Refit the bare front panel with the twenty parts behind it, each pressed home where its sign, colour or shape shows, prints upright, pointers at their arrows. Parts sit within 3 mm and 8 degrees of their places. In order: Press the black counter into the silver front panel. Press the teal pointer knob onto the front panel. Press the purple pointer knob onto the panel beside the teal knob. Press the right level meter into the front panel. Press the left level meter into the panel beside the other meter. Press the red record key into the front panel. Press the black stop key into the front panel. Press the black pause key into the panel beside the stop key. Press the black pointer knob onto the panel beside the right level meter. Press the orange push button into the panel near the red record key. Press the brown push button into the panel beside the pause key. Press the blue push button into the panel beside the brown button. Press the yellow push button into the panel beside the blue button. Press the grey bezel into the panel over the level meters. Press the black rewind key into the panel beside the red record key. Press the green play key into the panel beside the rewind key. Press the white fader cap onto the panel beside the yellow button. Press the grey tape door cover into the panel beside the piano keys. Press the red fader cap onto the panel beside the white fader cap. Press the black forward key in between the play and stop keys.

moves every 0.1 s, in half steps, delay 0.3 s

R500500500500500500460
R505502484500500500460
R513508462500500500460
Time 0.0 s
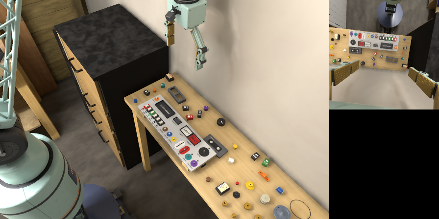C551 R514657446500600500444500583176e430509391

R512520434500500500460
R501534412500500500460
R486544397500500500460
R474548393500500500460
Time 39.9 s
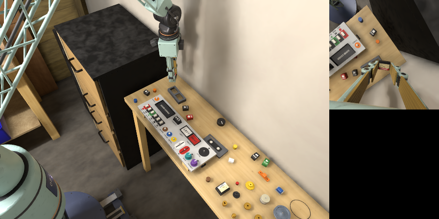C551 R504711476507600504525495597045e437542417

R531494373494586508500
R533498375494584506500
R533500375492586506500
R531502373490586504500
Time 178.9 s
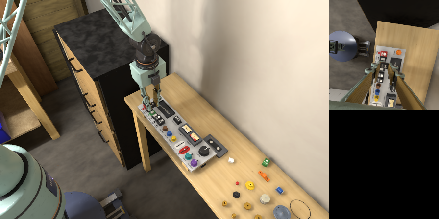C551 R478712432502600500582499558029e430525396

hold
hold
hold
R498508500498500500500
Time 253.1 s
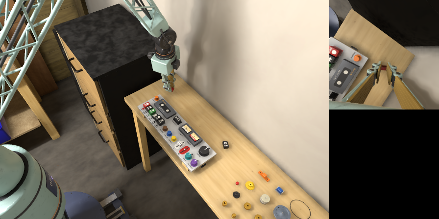C551 R499723469507599516549483585020e441543414

R512502494531512535500
R516500493537514541500
R518500493540514548500
R520502491542514552500
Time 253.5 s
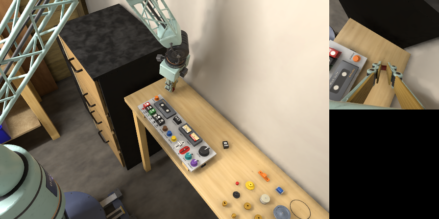C551 R501723469491595531559480578020e450546406

R518504491540514554500
R516504491538512553500
R516504493536512551500
R514506493534510549500
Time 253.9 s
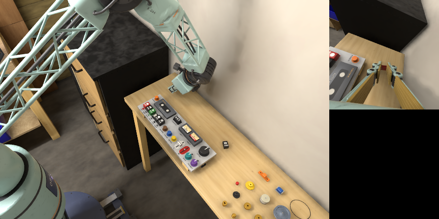C551 R505723467467577555572484567020e469558394

R508512494529508541500
R502524498519504527500
R498530500511502516500
R500528500
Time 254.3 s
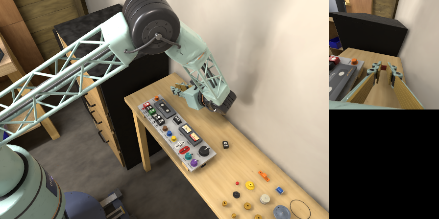C551 R508723465449548572580496559020e488581385

R500520498
R498512500
R498508500
hold
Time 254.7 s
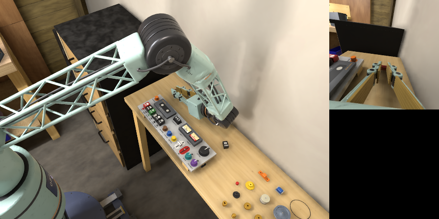C551 R509729465446537575581501558020e495596383

hold
R500502500498500500512
hold
hold
hold
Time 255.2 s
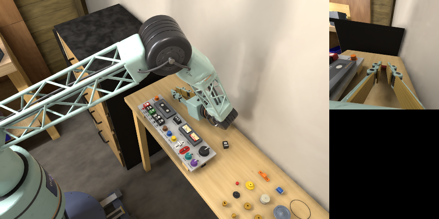C551 R508730465446537576581500558020e496598383

hold
hold
R500494500
R500472500
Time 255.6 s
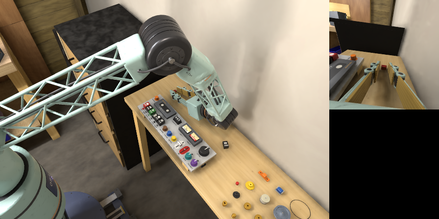C551 R508730465446537575581501558032e495597383

R490450498498496496500
R462440491494486488500
R437438484489474478500
R421438477483464469500
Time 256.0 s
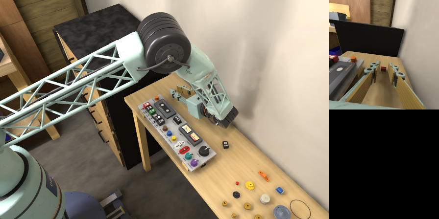C551 R508726465446537575581501558032e495596383

R417438469481458463492
R423442463479450459500
R433446462480444455500
R457458466480438451500
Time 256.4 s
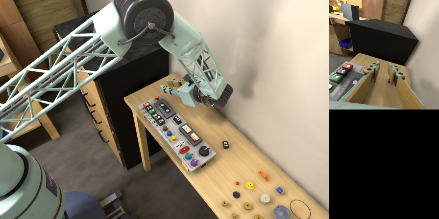C551 R495713461442553562569492572032e484575385

R479472473482434449500
R510494490486434447500
R534512507488434448500
R555528528490432448500
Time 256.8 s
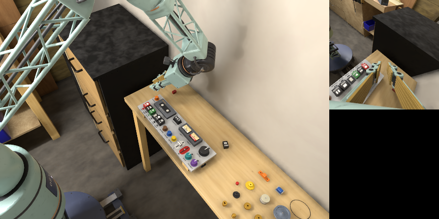C551 R483703454447578532532484593024e462549391

R570540545492434448500
R572544555496440452500
R564538556498450458500
R550528552501462466500
